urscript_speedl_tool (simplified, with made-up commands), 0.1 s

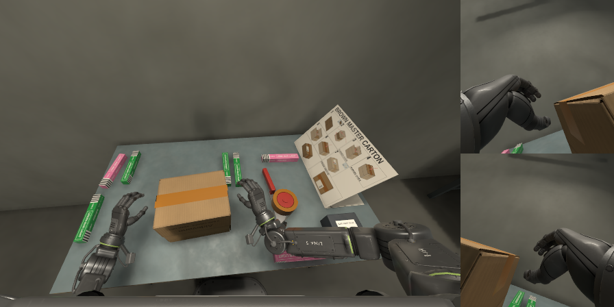R 35 566 302, -59 41 69, 2 -85 52, 40, tips 13 13 104, 18 65 105, 4 65 105, -10 66 102, -23 68 91. L -306 565 252, 38 42 82, 15 85 -51, 40, tips 13 -13 104, 18 -65 105, 3 -66 105, -10 -67 102, -23 -68 92. Base. Head 0 50. Camera 764, 0 77 64, 100 0 0

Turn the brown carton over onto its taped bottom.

right: speedl(in_tool([0.000, 0.000, 0.000, 0.00, 0.00, 0.00]), a=5)
right: rq_move(128)
right: set_thumb([0.000, 0.000, 0.000])
right: set_index([0.000, 0.000, 0.000])
right: set_middle([0.000, 0.000, 0.000])
right: set_ring([0.000, 0.000, 0.000])
right: set_little([0.000, 0.000, 0.000])
left: speedl(in_tool([0.000, 0.000, 0.000, 0.00, 0.00, 0.00]), a=5)
left: rq_move(128)
left: set_thumb([0.000, 0.000, 0.000])
left: set_index([0.000, 0.000, 0.000])
left: set_middle([0.000, 0.000, 0.000])
left: set_ring([0.000, 0.000, 0.000])
left: set_little([0.000, 0.000, 0.000])
set_base([0.000, 0.000, 0.00])
set_head([0.00, 0.00])
